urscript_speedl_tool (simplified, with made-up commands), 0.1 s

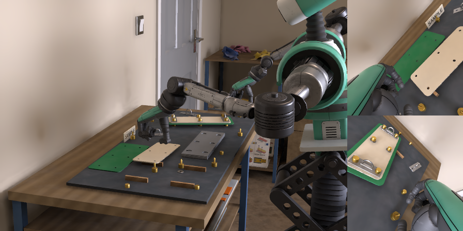R 289 544 2192, 0 100 -1, -99 0 13, 21, tips 16 21 106, 17 70 107, 6 44 74, -10 40 66, -21 39 59. L -54 500 1537, 0 100 0, 83 0 -56, 21, tips 17 -21 106, 17 -70 107, 6 -44 74, -10 -40 66, -22 -39 59. Base. Camera 600, 0 26 97, 100 -1 0

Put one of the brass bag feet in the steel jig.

right: speedl(in_tool([-0.002, -0.001, 0.032, 0.00, 0.00, 0.00]), a=5)
right: rq_move(202)
right: set_thumb([0.000, 0.000, 0.000])
right: set_index([0.000, 0.000, 0.000])
right: set_middle([0.000, 0.000, 0.000])
right: set_ring([0.000, 0.000, 0.000])
right: set_little([0.000, 0.000, 0.000])
left: speedl(in_tool([-0.035, 0.024, 0.144, 0.00, 0.00, 0.19]), a=5)
left: rq_move(202)
left: set_thumb([0.000, -0.014, -0.005])
left: set_index([0.002, -0.007, -0.012])
left: set_middle([0.000, -0.002, 0.013])
left: set_ring([0.000, 0.000, 0.000])
left: set_little([0.000, 0.000, 0.000])
set_base([0.000, 0.000, 0.00])
